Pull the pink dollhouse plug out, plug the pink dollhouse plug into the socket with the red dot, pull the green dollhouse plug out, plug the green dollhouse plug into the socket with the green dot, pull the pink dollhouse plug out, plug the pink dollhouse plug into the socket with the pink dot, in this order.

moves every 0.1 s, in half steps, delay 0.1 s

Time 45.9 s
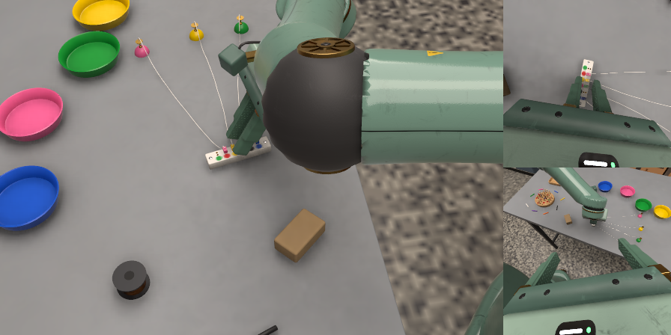C552 R557587407435565460438484577110e628579487 L489654381452586484469500595020e511577323

hold
hold
L500500500
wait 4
L500496500
L500490498
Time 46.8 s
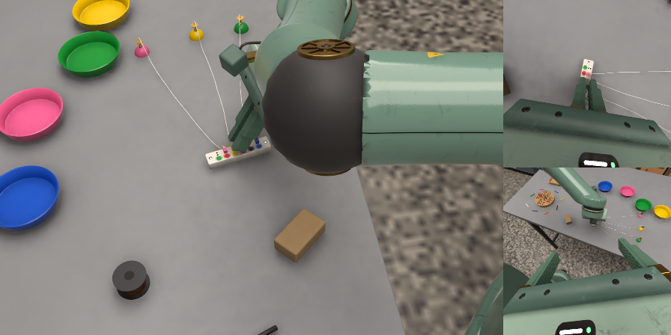C552 R557587407435565460438484577110e628579487 L489654381452586485469500595007e511577322

L500484498500500500500
L500482500
L498484500
L494486499
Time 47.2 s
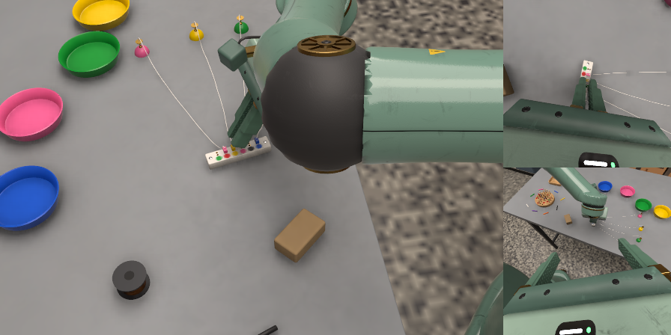C552 R557587407435565460438484577110e628579487 L489651381452586485469500595007e511576322

L485488494
L476492490
L470496489
L470502489
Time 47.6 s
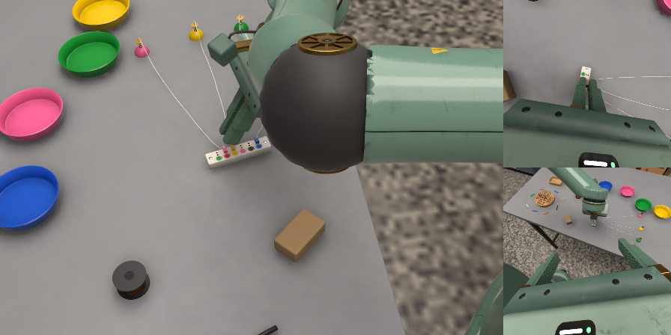C552 R557587407435565460438484577110e628579487 L485649380452587485469500595007e511575320

L479506493
L491508496
L498508498
L500506500
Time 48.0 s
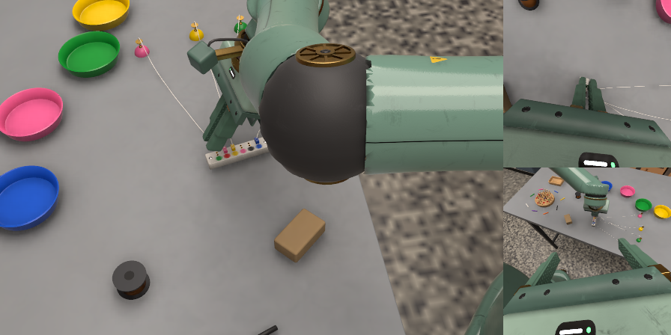C552 R557587407435565460438484577110e628579487 L481650378452587485469500595007e511576319

L500504500
hold
hold
hold
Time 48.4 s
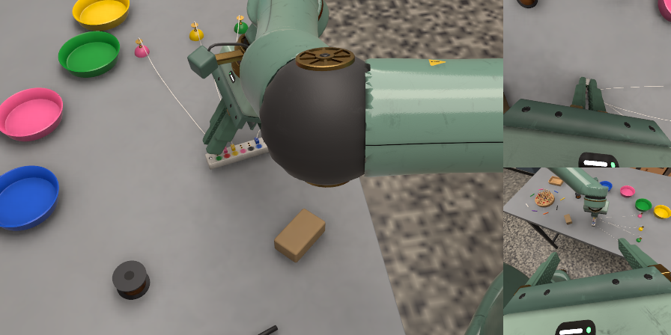C552 R557587407435565460438484577110e628579487 L481651378452586485469500595007e511577319

hold
L502502500
hold
L502504500
L500506498
L500508498
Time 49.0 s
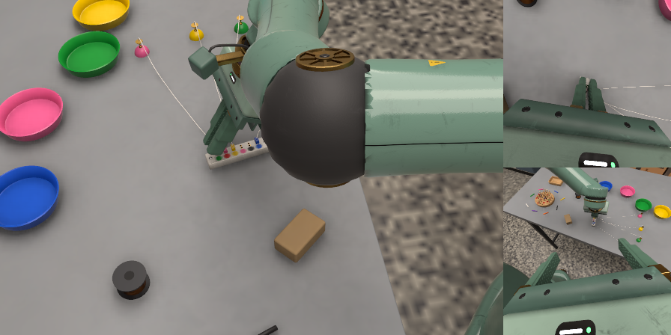C552 R557587407435565460438484577110e628579487 L481652379452586485469499595007e511577319

L500508498
L500510498
L500512500
hold
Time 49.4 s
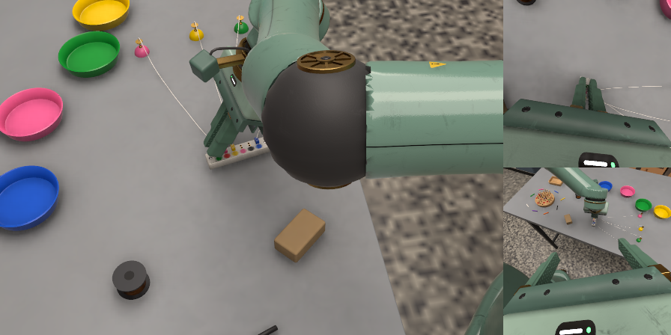C552 R557587407435565460438484577110e628579487 L481653378452586485469499595007e511578320

hold
hold
L500502498
L500500498500500498513
hold
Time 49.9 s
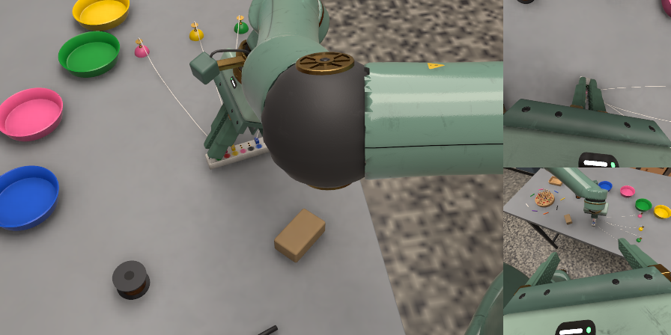C552 R557587407435565460438484577110e628579487 L481654378452587485469500595015e511578320

L500500500500500500500
L502498500
L502496500
L500490500
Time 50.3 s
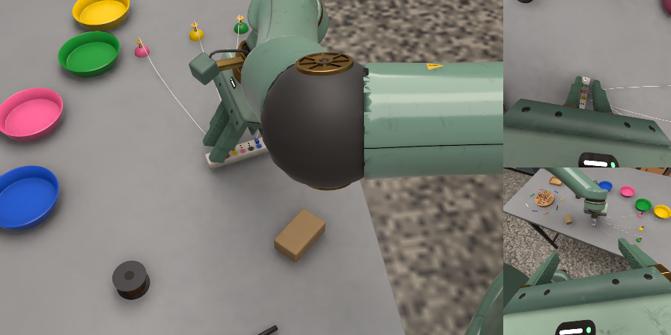C552 R557587407435565460438484577110e628579487 L481654379452587485469500595020e511578320

L502486498
L506484499
L508486502
L509492504
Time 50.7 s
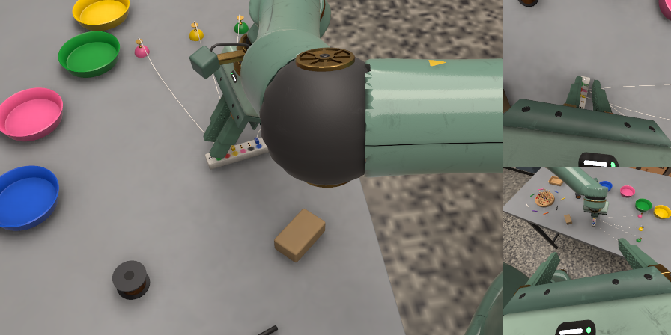C552 R557587407435565460438484577110e628579487 L482651379452587485469500595020e511576319

L511500505
L510506502
L506510499
L502512498
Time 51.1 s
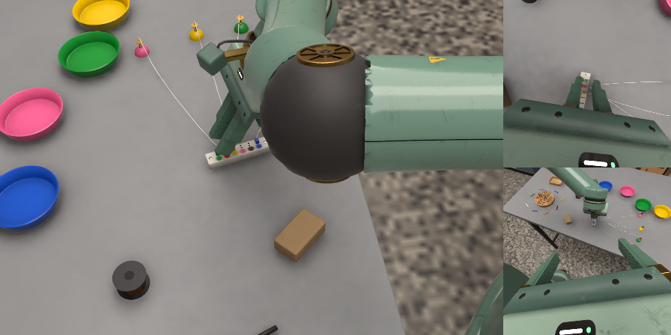C552 R557587407435565460438484577110e628579487 L484652379452587485469500595020e511577320

L500510500
L500506500
hold
hold
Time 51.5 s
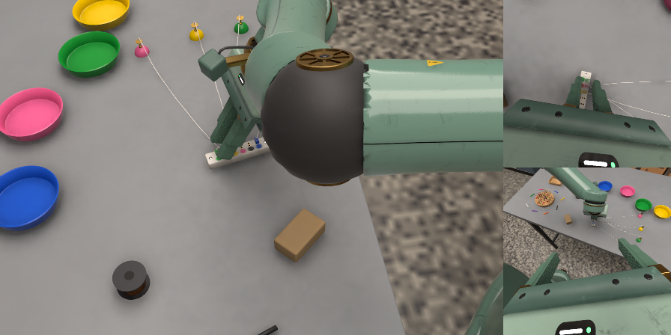C552 R557587407435565460438484577110e628579487 L484653379452587485469500595020e511578320

L500500500
hold
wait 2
L502498498500500500480
hold
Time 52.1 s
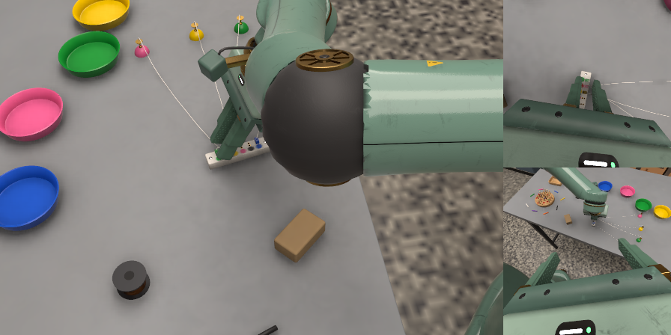C552 R557587407435565460438484577110e628579487 L484654379452587485469500595008e511578320

hold
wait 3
L500496500
L500490500
L500486500
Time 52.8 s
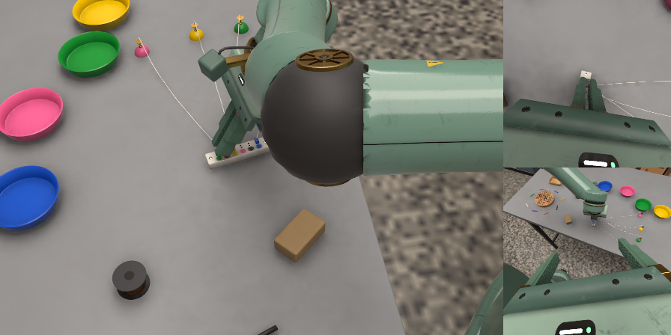C552 R557587407435565460438484577110e628579487 L484653379453587485469500595007e511578320

L500482500
L502484498
L506486499
L512488503
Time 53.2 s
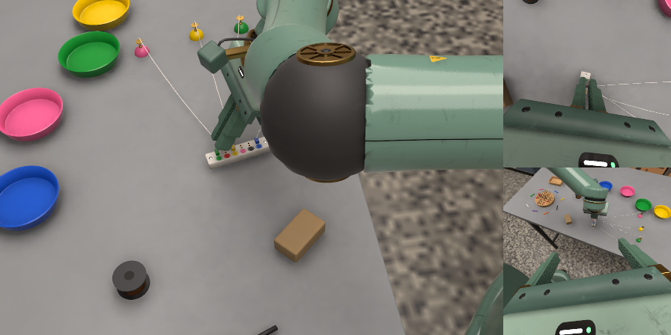C552 R557587407435565460438484577110e628579487 L484650379452587485469500595007e511576320

L519492506
L523498507
L521502507
L516506504
